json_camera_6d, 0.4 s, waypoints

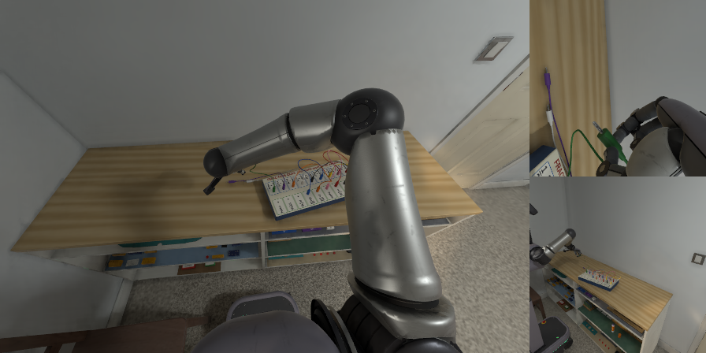R -77 -29 607, 45 37 81, -43 -71 56, 1, tips 14 28 90, 16 46 92, 6 38 53, -8 36 47. Base. Head -8 52. Camera 673, 0 -61 -79
{"arm": {"position": [-0.077, -0.029, 0.607], "rotation": [-0.785, 0.597, 0.164, -0.426, -0.714, 0.556], "gripper": 0.001, "thumb": [0.014, 0.028, 0.090], "index": [0.016, 0.046, 0.092], "middle": [0.006, 0.038, 0.053], "ring": [-0.008, 0.036, 0.047]}, "base": [0.000, 0.000, 0.000], "head": [-0.140, 0.909]}

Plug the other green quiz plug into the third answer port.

{"arm": {"position": [-0.022, -0.015, 0.601], "rotation": [-0.614, 0.736, 0.284, -0.564, -0.662, 0.494], "gripper": 0.000, "thumb": [0.016, 0.044, 0.081], "index": [0.019, 0.030, 0.079], "middle": [0.006, 0.038, 0.052], "ring": [-0.009, 0.036, 0.047]}, "base": [0.000, 0.000, 0.000], "head": [-0.140, 0.909]}
